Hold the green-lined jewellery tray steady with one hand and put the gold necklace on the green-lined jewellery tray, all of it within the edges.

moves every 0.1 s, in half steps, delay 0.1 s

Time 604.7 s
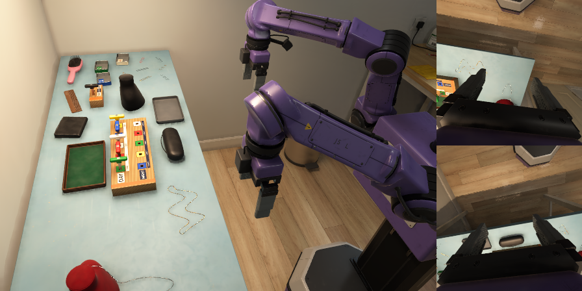C541 R534631470500600500524500403094e611583439 L526630358500600500524500403094e601612348

hold
B500500496
B500500487
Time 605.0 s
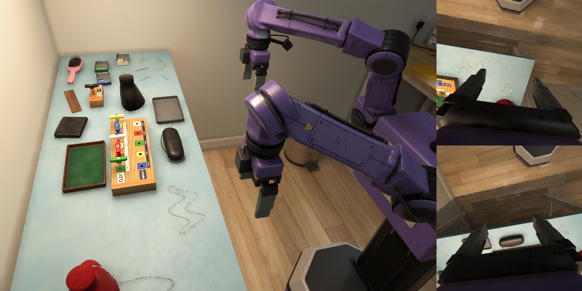C541 R534631470500600500524500403094e611583439 L526630358500600500524500403094e601612348

B500500473
R501500504 L499500504 B500500459
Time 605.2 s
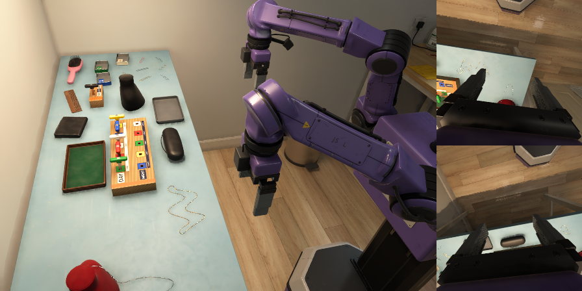C541 R535631472500600500522500402094e612583439 L525630361500600500522500402094e600612348

B500500446
L501500506 B500500436
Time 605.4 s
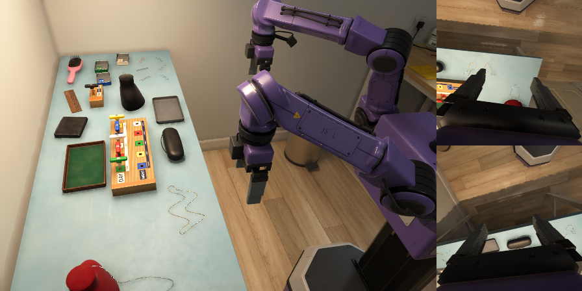C541 R540631480500600500516500401094e614583442 L523630370500600500516500401094e597612352

R502500502 Le495514507 B500500427
L502498502 B500500422
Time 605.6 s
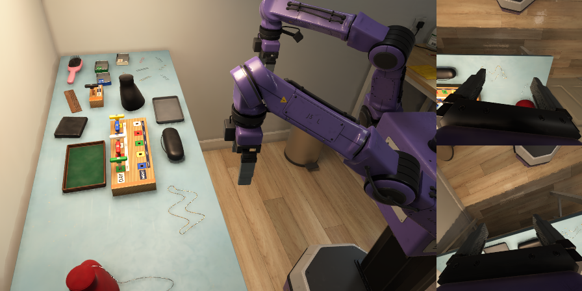C541 R547631492500600500507500400094e617583446 L520630384500600500506500400094e593612358

B500500418
R502500502 B500500418
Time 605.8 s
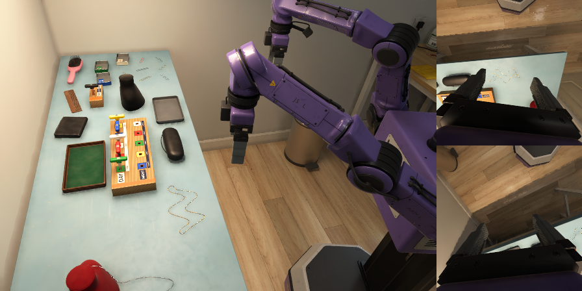C541 R558631505500600500496500400094e622584451 L519630400500600500495500400094e588614367

B500500419
B500500424
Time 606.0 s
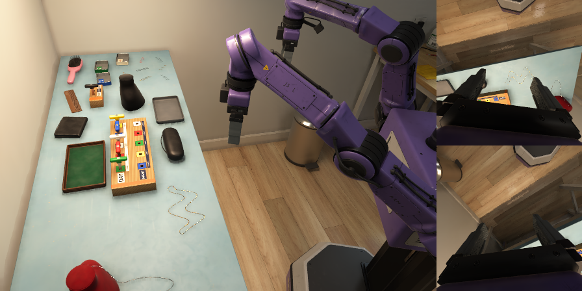C541 R570631517500600500484500401094e627584456 L519630417500600500484500401094e584614377

B500500431
B500500440
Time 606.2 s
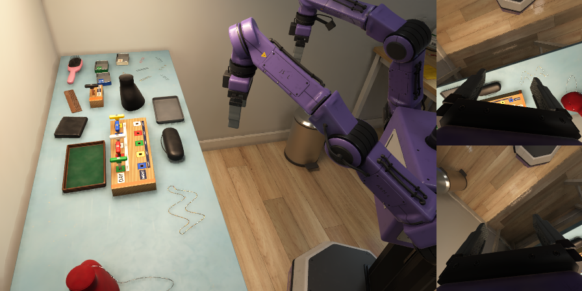C541 R583631526500600500474500404094e633584460 L521630432500600500474500404094e581614386

B500500451
R497498497 Le501494496 B500500464
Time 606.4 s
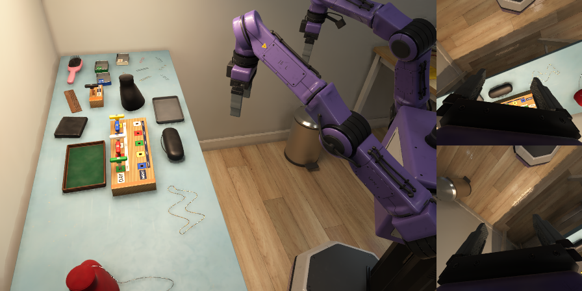C541 R593631532500600500466500406094e638584463 L524630444500600500466500406094e580614393

L499500496 B500500479
B501500492
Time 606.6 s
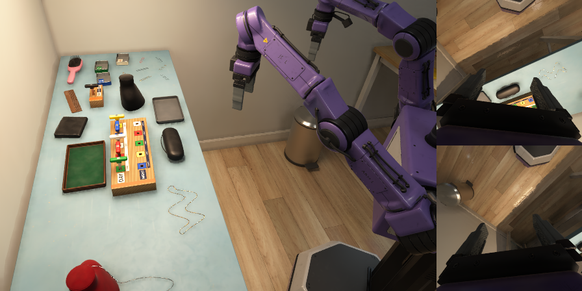C541 R599631536500600500462500408094e642584464 L526630451500600500462500408094e579614398

R496500495 L495500493e503486490 B506500503
L497500497e501490493 B515500511
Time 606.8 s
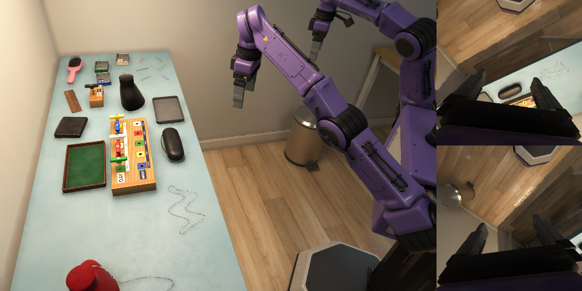C541 R599631536500600500461500408094e642583464 L526630451500600500461500408094e579613399

B526500518
L494504502 B537501524
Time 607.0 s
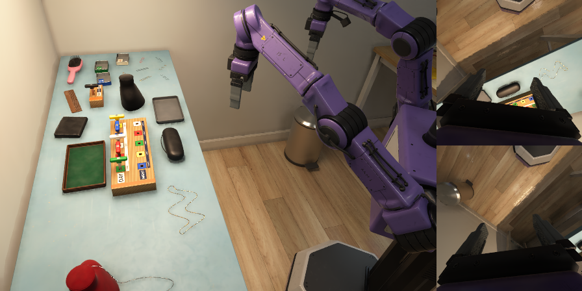C541 R594631536500600500462500407094e639583465 L523629450499600500462500407094e577612398

L494504500 B546501530
R494502500 B554502535
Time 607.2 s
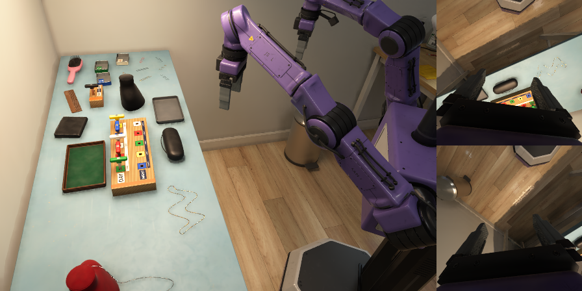C541 R582631536500600500466500406094e631583466 L513630448500600500466500406094e571612398

B561502539
B567503543
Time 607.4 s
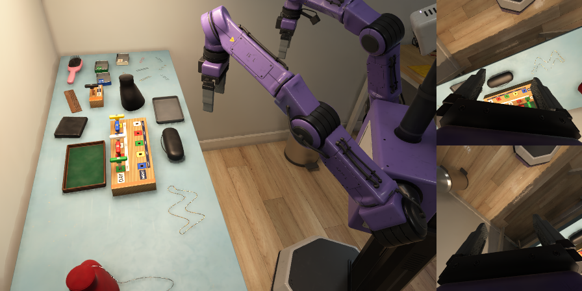C541 R565631536500600500471500404094e619583469 L501630444500600500471500404094e562611397

B571503544
B573503546
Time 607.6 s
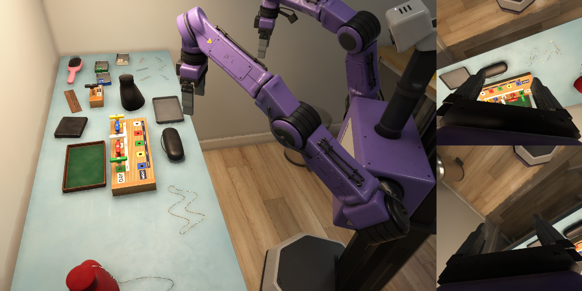C541 R544631534500600500477500403094e603583471 L486630439500600500476500403094e551611395

B574503547
L502500498 B574503548
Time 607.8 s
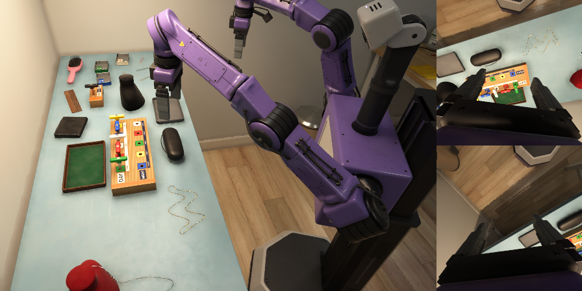C541 R516632531500600500485500401094e576583472 L466630431500600500484500401094e531611392

B573503547
R500498498 B570503544
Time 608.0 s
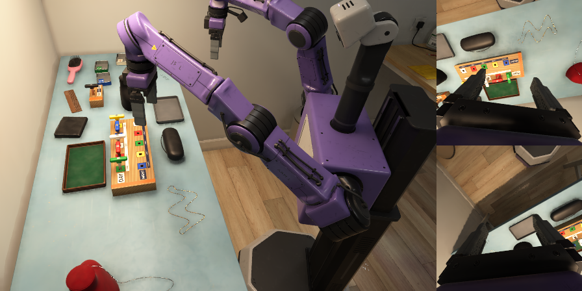C541 R500631527500600500490500401094e567583472 L455630425500600500489500401094e525611390

B565503541
B558502536
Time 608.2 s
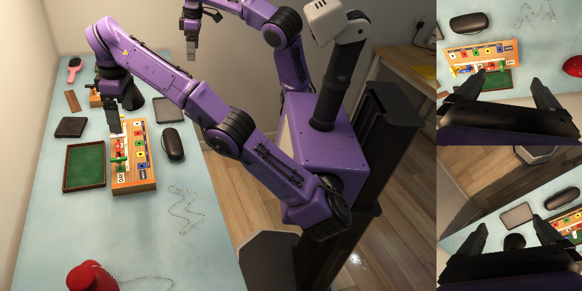C541 R479631522500600500496500400094e549583470 L441630417500600500496500400094e513610386

B550502531
B542501526
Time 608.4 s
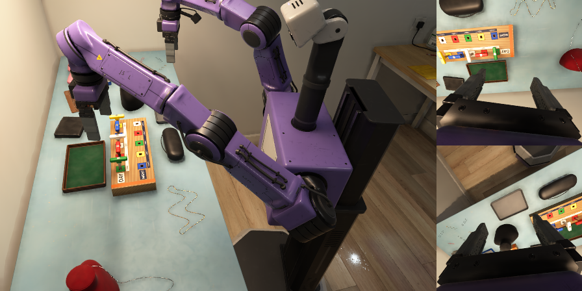C541 R463631516501600500501500400094e535583468 L430630409500600500501500400094e503610382

B533501521
B523501514
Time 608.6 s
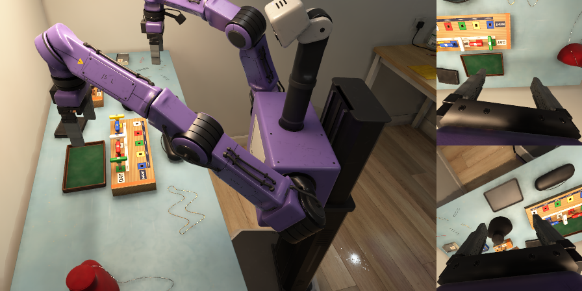C541 R450631511501600500505500400094e520583466 L421630403500600500505500400094e494610378

R506498502 L504496502 B512501508
hold
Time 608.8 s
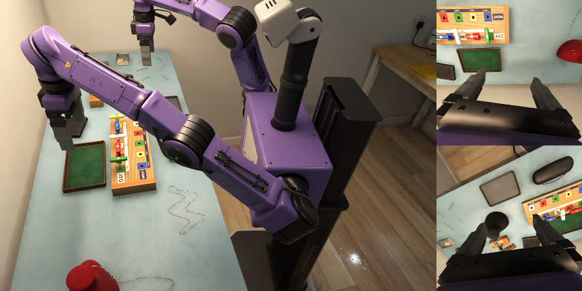C541 R445632509501600500506500400094e518583465 L418631401500600500506500400094e492610377

L506496504
hold
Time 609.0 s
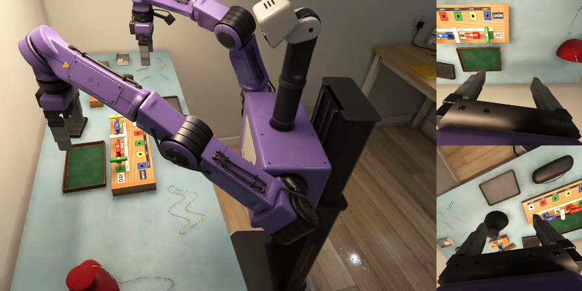C541 R446631510500600500506500400094e517583465 L418630401500600500506500400094e491611377

hold
hold
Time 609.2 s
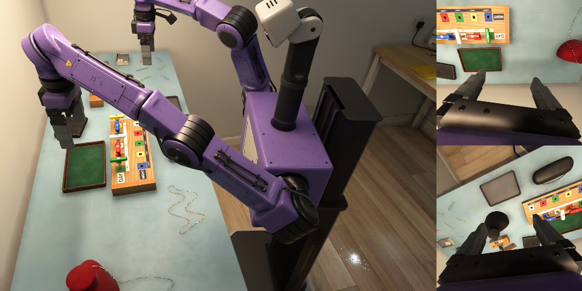C541 R447631510500600500506500400094e517583465 L419630402500600500506500400094e491611377

hold
hold
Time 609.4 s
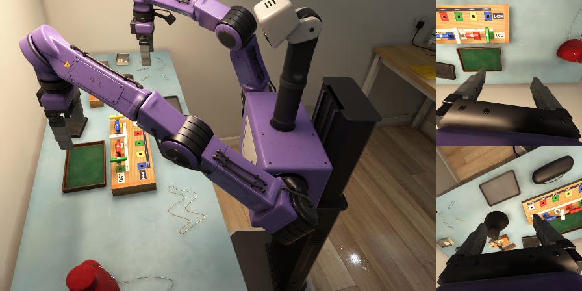C541 R446631510500600500506500400094e517583465 L418630401500600500506500400094e491611377

hold
hold
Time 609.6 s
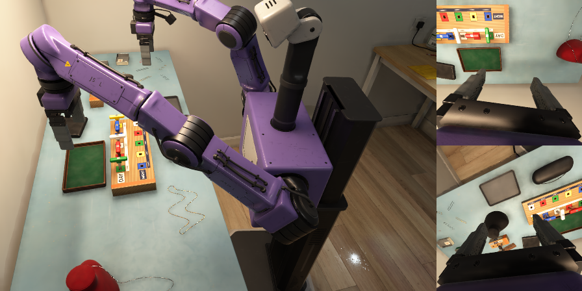C541 R446631510500600500506500400094e517583465 L419630401500600500506500400094e491611377

R498500498 L500500500 B500500500
R495504494 L508504501500504500500
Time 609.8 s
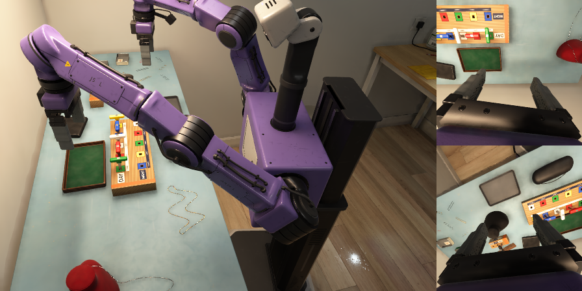C541 R446631509500600500506500400094e517583465 L419630401500600500506500400094e491611377

R489510487500498500492 L518510500500510500500
R478518474 L537518495500520500500
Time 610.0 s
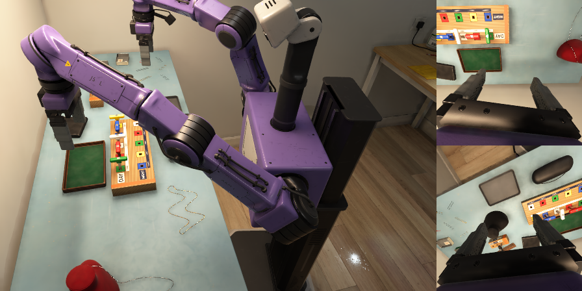C541 R445632509500600500506500400093e517583465 L419631402500600500505500400094e491610377

R469524463500496500492 L551526492500528500500
R456534450500494500500 L563534491500536500500
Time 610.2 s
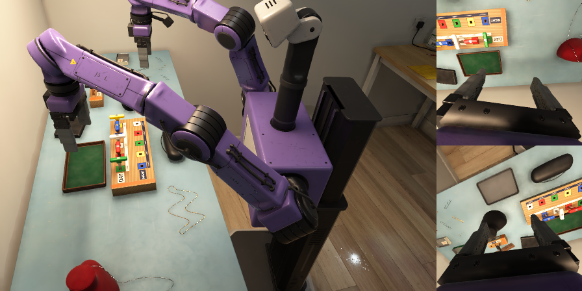C541 R444633507500600500507500400077e516584464 L422632401500600500498500400094e496602374

R447540441500492500490e478510498 L571540492500542500500
R441546435500492500500e476510504 L575542494500544500500
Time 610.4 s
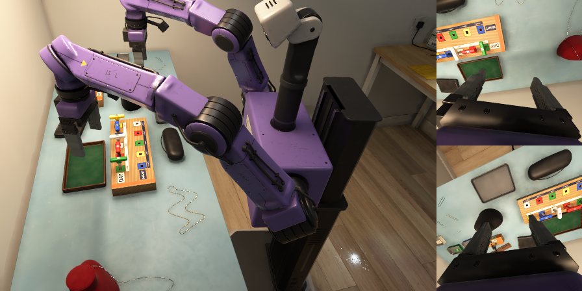C541 R440636502501600500509500400068e514585463 L428636400500600500487500401094e503594370

R439548433500492502491e477508514 L575542494500544500500
R440548431500492502500e472510518 L573540494500544498500
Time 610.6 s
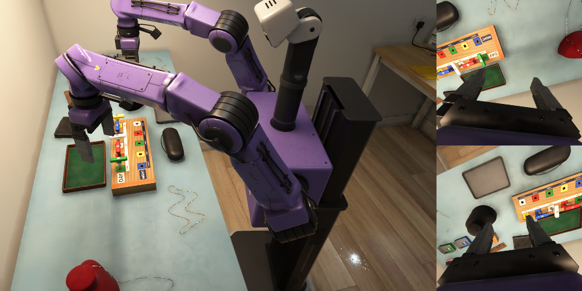C541 R434641496501600500512500401058e512586464 L435639400499600500474500404094e510589366

R438548431500492502493e467514515 L573540494500544498497
R438548431500492500500e460518517 L577544492500544498500
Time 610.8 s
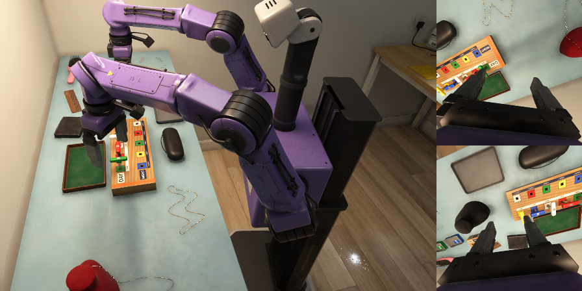C541 R429645490501600500514500401051e509587465 L441643399499600500461500408092e515586362

R438548431500494502492e455524508 L585550491500544498500e543482439
R438548431498494502500 L595556492500544498500e531494414
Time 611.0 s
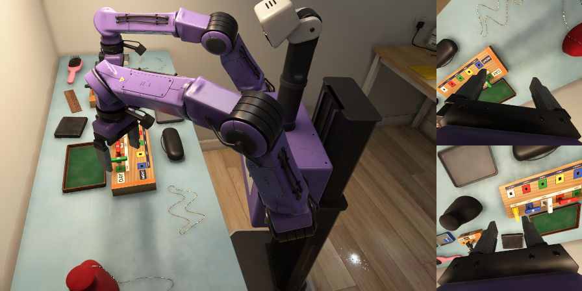C541 R423649484501600500517500401043e506588466 L448647399499600500448500414091e520583358

R438548431500494502491 L603558491500544498500e515510393
R438552431500494502500e446544495 L601558490500544498500e500526386
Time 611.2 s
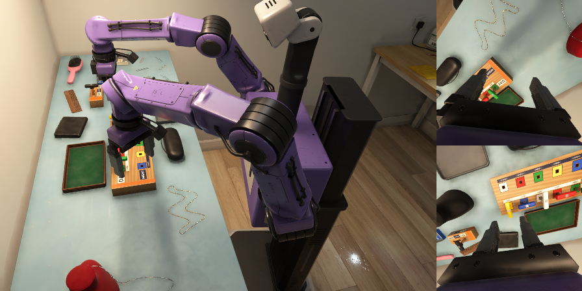C541 R418653478501600500518500402034e502591467 L457652398500600500437500422091e523582352

R439556433500494502491e446550493 L595558490500544498500e485540390
R445566439500492502500 L585560493500544498500e474550403
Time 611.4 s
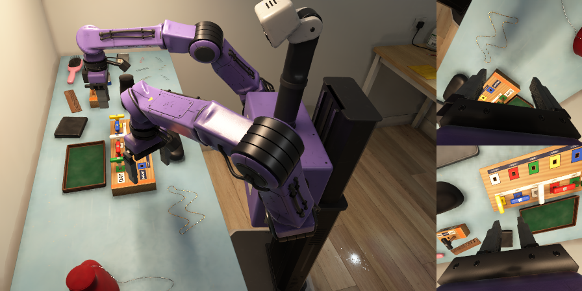C541 R411659470501600500520500402026e494597466 L468659397500600500425500434091e523586337

R452574448500492502500 L575564494500544498500e474546426
R461584459500492502500e460546501 L563576495500544498500e474540450
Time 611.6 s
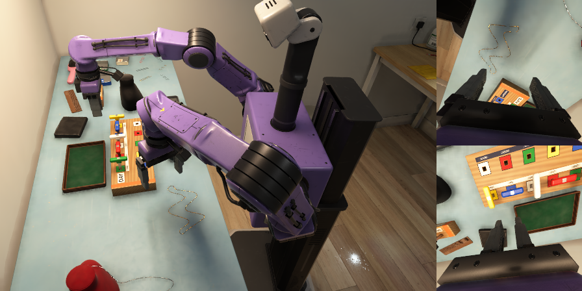C541 R408664466501600500522500403026e492600465 L473663397500600500418500442091e522588332

R470588469 L555586495500544500500e475532468
R483582485498496500500 L540594497500540500500e467530481
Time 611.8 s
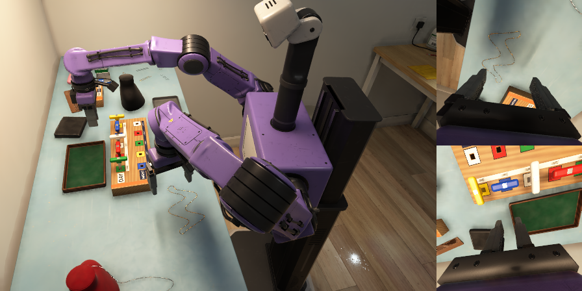C541 R404671462500600500524500403026e488604464 L479670396500600500411500454091e520592327

R491572493500496500500 L526590500500536500500e460528493
R496554498 L512574499500526498500e462526499
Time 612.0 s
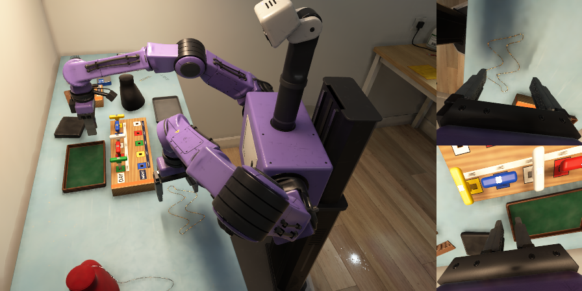C541 R403679461501600500525500403026e485607465 L482678396499600500406499466091e518594325

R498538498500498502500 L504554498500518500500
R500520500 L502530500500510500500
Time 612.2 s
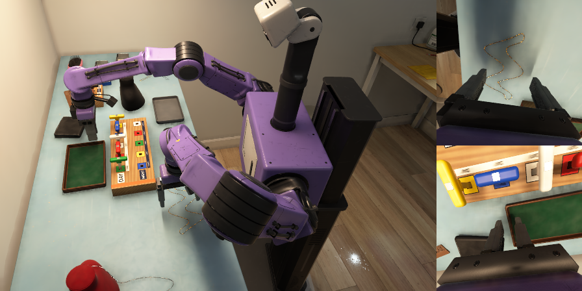C541 R403684461501600500526500404026e484609464 L483685396500600500404500473091e514597325

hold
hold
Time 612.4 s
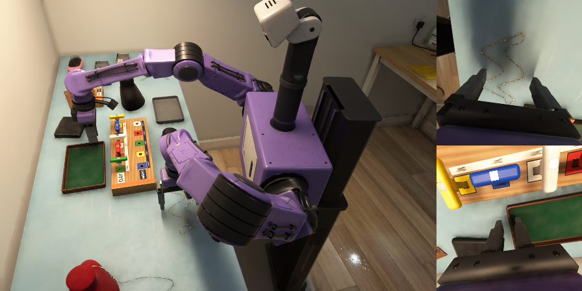C541 R403685461500600500527500404026e484610464 L483687396500600500403500476091e512598325

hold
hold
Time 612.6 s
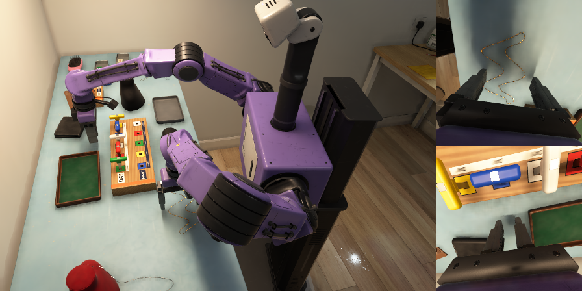C541 R403685461500600500527500404026e484610464 L483687396500600500403500477091e512598325

R499500488500498500500
R498498472
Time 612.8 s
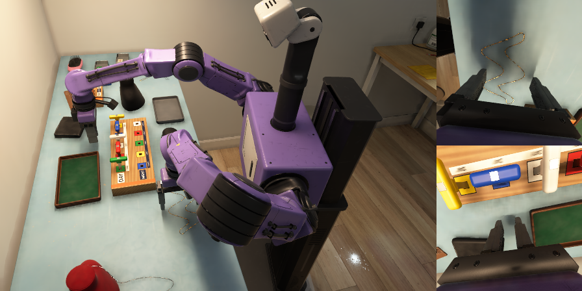C541 R403685461500600500527500404026e484610464 L483687396500600500403500476091e512598325

R496498450500496500500e494512496
R493498435500496500500e493516491
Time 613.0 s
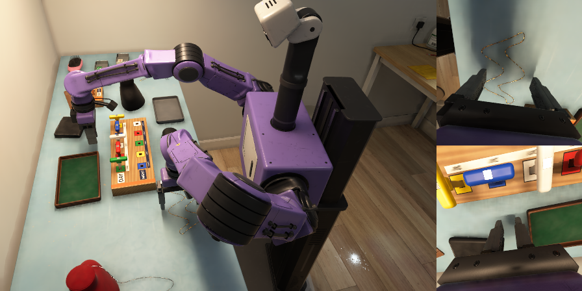C541 R402685458500600500528500404026e484610464 L483687396500600500403500476091e512598325

R493498437500494500500e490518495
R496498451e492514497
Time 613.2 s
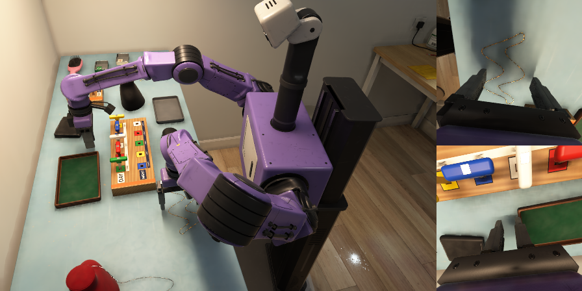C541 R402685452500600500529500404026e483612463 L483687396500600500403500476091e512598325

R498498472e494508503
hold
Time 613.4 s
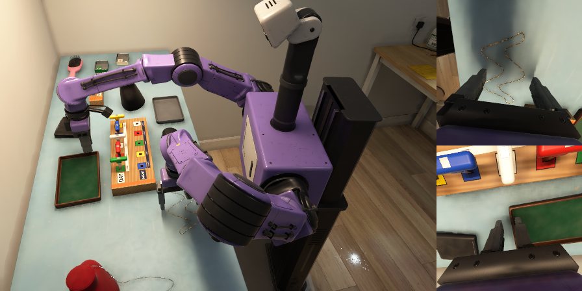C541 R401685448500600500530500405026e483613462 L483687396500600500403500476091e512598325

R500500498
hold
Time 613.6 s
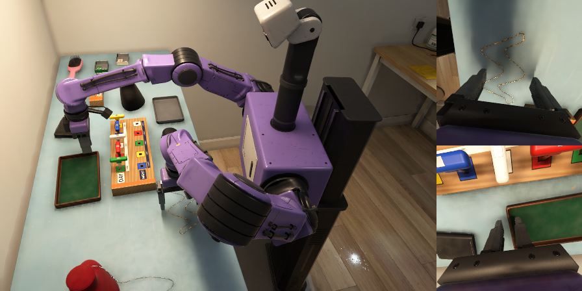C541 R401685447500600500530500405026e482613463 L483687396500600500403500476091e512598325

hold
R500502500 L500502498
R500506498 L498506498
R500512498 L498508498
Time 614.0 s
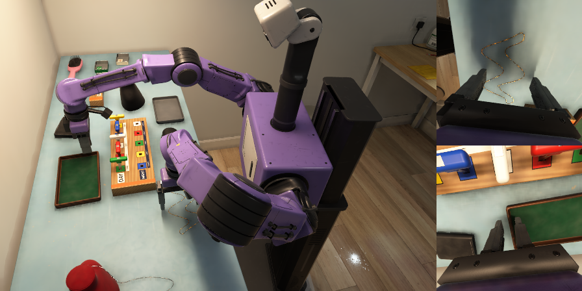C541 R401685447500600500530500405026e482613463 L483687396500600500403500476091e512598325

R500514496 L496510498
R500514498 L496510498
